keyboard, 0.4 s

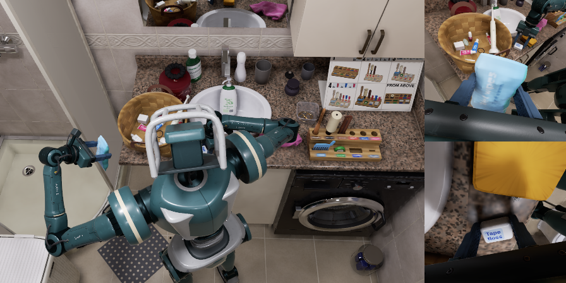R -56 1428 873, -19 98 -9, 39 -1 -92, 51. L -439 1195 736, 60 62 50, 64 0 -77, 61. Base. Camera 2327, -2 84 54, 100 2 0

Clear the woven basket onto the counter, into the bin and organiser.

R> d1 r17 w2 x3 L> x2
